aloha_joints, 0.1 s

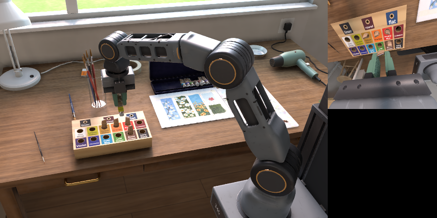R joints 45 27 77 -1 76 46, 417 -361 175, -1 -1 -100, -100 2 1, 15. Torso joints 331. Base. Camera 525 496 794, -23 -76 -61, -96 27 3
[0.785, 0.468, 1.347, -0.016, 1.332, 0.811, 0.16, 0.331, 0.000, 0.000, 0.000]

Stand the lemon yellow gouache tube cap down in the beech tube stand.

[0.668, 0.535, 1.232, -0.167, 1.267, 0.957, 0.00, 0.331, 0.000, 0.000, 0.000]
